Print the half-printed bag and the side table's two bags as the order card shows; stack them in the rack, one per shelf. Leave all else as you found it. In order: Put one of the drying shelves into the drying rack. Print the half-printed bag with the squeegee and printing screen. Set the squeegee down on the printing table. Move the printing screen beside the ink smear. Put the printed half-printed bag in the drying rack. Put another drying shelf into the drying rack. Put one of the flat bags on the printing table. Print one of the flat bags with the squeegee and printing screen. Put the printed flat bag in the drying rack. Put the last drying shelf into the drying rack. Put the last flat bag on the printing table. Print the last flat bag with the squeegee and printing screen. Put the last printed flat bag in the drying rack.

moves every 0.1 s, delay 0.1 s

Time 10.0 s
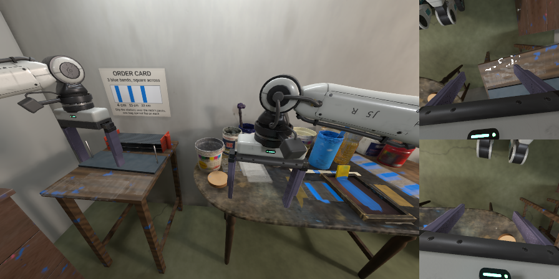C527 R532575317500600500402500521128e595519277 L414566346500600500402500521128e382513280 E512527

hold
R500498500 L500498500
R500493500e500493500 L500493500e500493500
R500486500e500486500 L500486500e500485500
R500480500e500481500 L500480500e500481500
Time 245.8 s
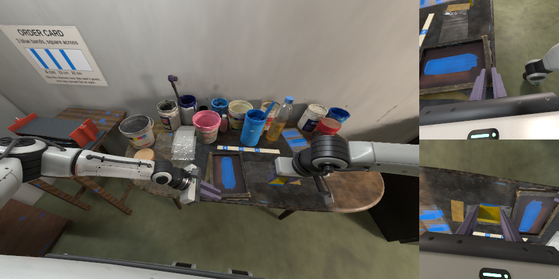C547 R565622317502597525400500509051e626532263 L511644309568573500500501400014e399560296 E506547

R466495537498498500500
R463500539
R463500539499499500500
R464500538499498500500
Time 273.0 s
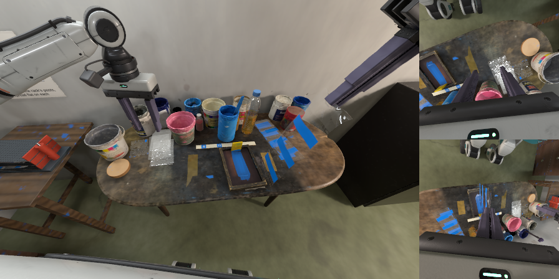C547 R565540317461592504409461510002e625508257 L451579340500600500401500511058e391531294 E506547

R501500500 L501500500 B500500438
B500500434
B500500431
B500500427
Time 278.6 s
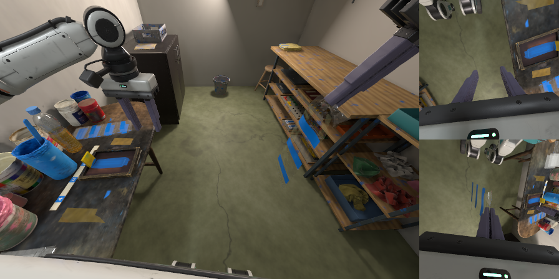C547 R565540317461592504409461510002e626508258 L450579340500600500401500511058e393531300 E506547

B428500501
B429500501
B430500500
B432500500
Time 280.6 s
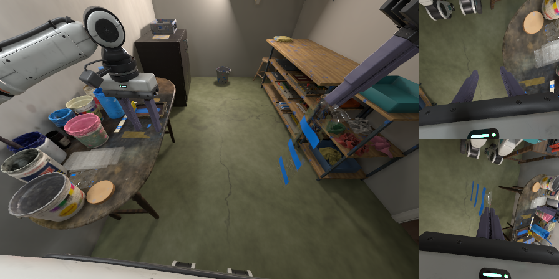C547 R565539317461592504409461510002e625508255 L450579340500600500401500511058e393531296 E506547

B501500509
B500500516
B499500522
B499500527
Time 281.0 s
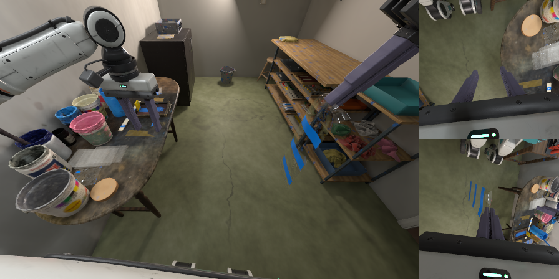C547 R565540317461592504409461510002e625508253 L450579340500600500401500511058e393531297 E506547

L499500500 B500500533
R499500501 B500500538
B500500544
B500500549
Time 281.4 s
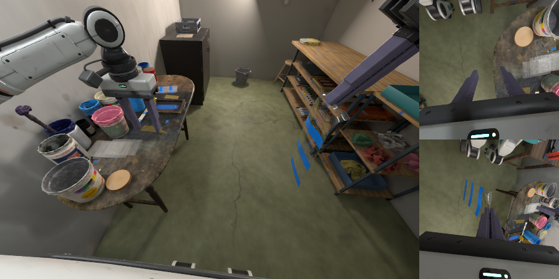C547 R565539317461592504409461510002e625508255 L450579340500600500401500511058e392531296 E506547

B500500554
B500500558
L499500499 B500500562
B500500566
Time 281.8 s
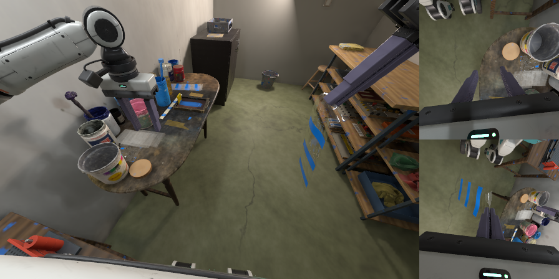C547 R565539317461592504409461510002e626508252 L450579340500600500401500511058e394531298 E506547

R499500500 B500500569
B500500573
B500500576
B500500578
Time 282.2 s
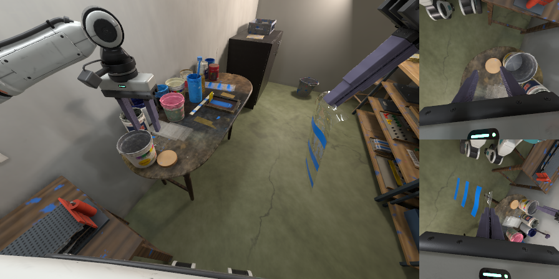C547 R564540317461592504409461510002e626508251 L450579340500600500401500511058e394531299 E506547

B500500579
B500500581
B500500583
B500500583
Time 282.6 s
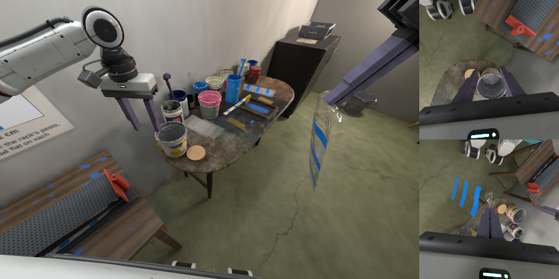C547 R564540317461592504409461510002e626508251 L450579340500600500401500511058e395531299 E506547

B500500583
B500500583
B500500583
B500500581
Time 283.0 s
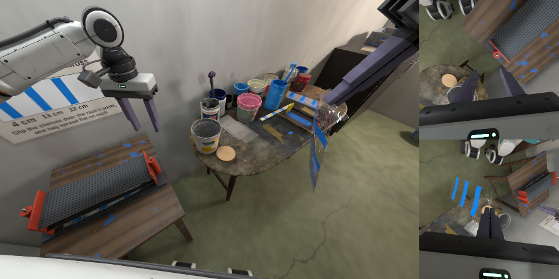C547 R564540317461592504409461510002e625508255 L450579340500600500401500511058e392531296 E506547

B500500579
B500500577
B500500575
B500500573
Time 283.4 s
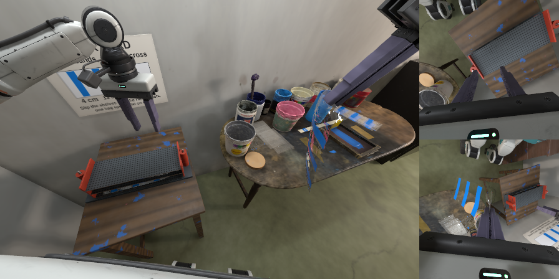C547 R564540317461592504409461510002e626508251 L450579340500600500401500511058e394531299 E506547

B500500569
B500500565
B500500562
B500500558
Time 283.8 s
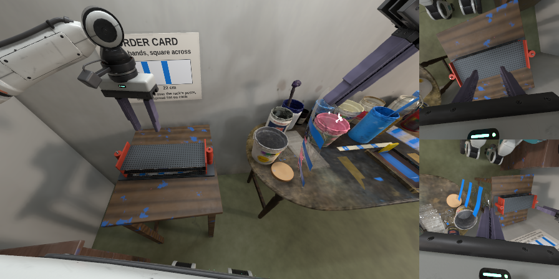C547 R564540317461592504409461510002e626508252 L450579340500600500401500511058e394531298 E506547

B500500553
R501500500 B500500547
L501500500 B500500542
B500500537
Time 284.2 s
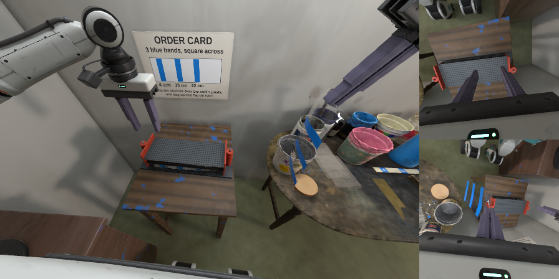C547 R565539317461592504408461510002e626508253 L450579340500600500401500511058e393531297 E506547

B500500532
B500500527
B500500521
R501500499 L501500501 B500500514
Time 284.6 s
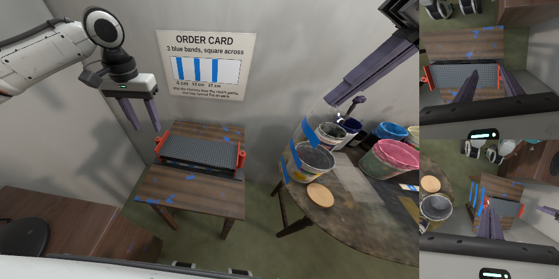C547 R565540317461592504409461510002e625508254 L450579340500600500401500511058e393531297 E506547

B500500508
hold
hold
hold
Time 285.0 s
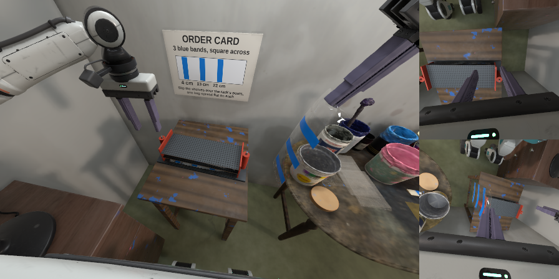C547 R565540317461592504409461510002e625508255 L450579340500600500401500511058e393531296 E506547

hold
hold
hold
hold
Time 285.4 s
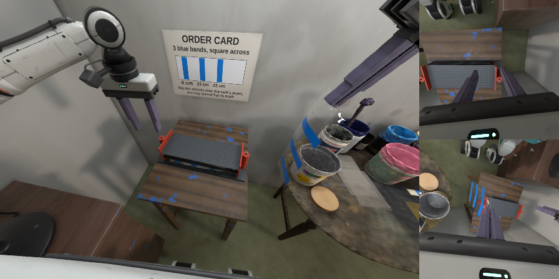C547 R565539317461592504409461510002e625508254 L450579340500600500401500511058e393531296 E506547

hold
hold
R490500509500501502500 L494501511502501500500
R479500518501502503500 L488502524504502499500
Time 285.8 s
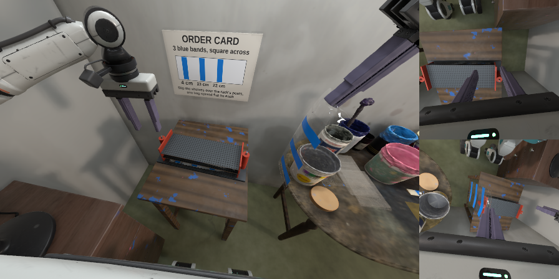C547 R564539317461592505409460511002e625508255 L450579341500600501401500511058e393531296 E506547

R469501526501503504500 L482504534505502499500
R464500531501504506500 L479504540506503499500
R463500533502504507500 L478504543506503499500
R463500533502504507500e480496523 L478504544507503499500
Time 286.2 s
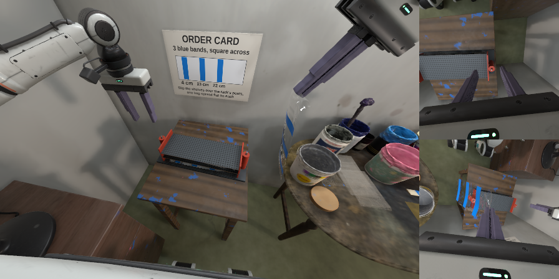C547 R548540331453588508413453515002e617507266 L441581359502600509401501515058e393532297 E506547

R461500533502504507500e479496522 L478503544508504499500
R460500531502504507500e478499522 L478503544508504499500
R459499528502503507500e478502521 L478503544507503499500
R457499526502503508500e478503520 L478503544507503500500
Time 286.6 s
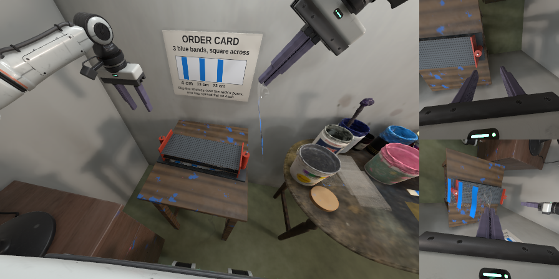C547 R533540344446584512418445518002e609505274 L432582376505598518402501520058e395532298 E506547

R455499523503503508500e479504518 L479503542507503500500
R453499519503502509500e480505516 L482502538507503499500
R452499515503501509500e480505515 L486501529506502499500
R452499512502501509500e480506514 L491500519504501500500
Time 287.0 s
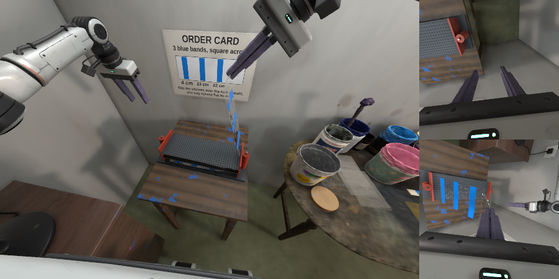C547 R513539353437576516426435518002e599507283 L424583393508596526403501525058e403532303 E506547

R451499511502501509500e479508514 L496500510
R451499511503501509500e478508513
R451498511503501509500e477508512
R451499510503500509500e475509512
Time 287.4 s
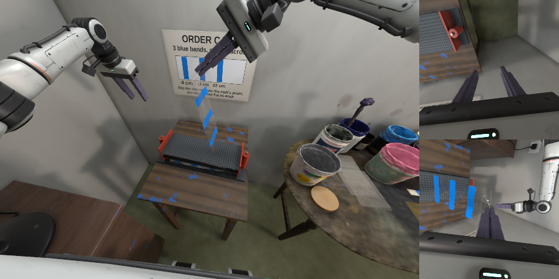C547 R491539358428567519436425517002e589510289 L422584397508596528403500525058e407532305 E506547

R451504511502500508500
R451511512501500506500
R454513512
R460513511501501501500
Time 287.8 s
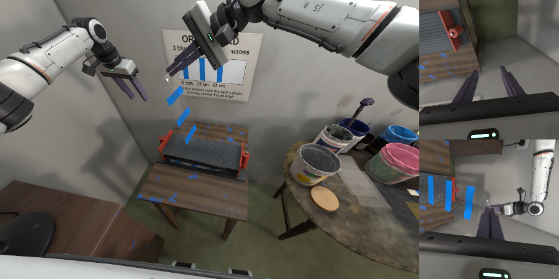C547 R467543364421559520443419515002e570516296 L422584397507596528403500525058e406532305 E506547

R473514507
R489515503
R511516498
R529518493
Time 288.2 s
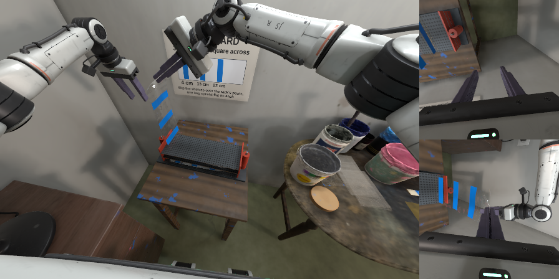C547 R460548366421558521444419515002e563519298 L422584397508596528403500525058e407532305 E506547

R541519490e546505494
R544522489
R536529490499499497500
R525537493498499494500
